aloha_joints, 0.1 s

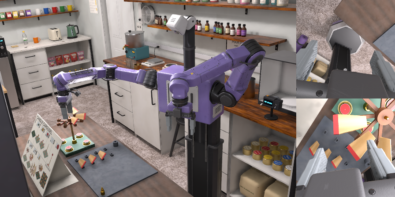R joints 124 81 62 81 -46 -119 95, 470 -565 269, 1 0 -100, -83 -55 -1, 72. L joints 166 28 29 114 -9 -84 77, 424 183 358, 0 0 -100, 25 -97 0, 94. Torso joints 832. Base. Camera 1396 831 987, -71 -60 -38, -62 78 -7
[2.890, 0.494, 0.510, 1.982, -0.163, -1.462, 1.340, 1.00, 2.170, 1.410, 1.081, 1.406, -0.795, -2.072, 1.662, 0.76, 0.832, 0.000, 0.000, 0.000]

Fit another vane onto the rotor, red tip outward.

[2.890, 0.493, 0.511, 1.982, -0.163, -1.461, 1.340, 1.00, 2.204, 1.460, 1.074, 1.655, -0.781, -2.099, 1.681, 0.76, 0.832, 0.000, 0.000, 0.000]
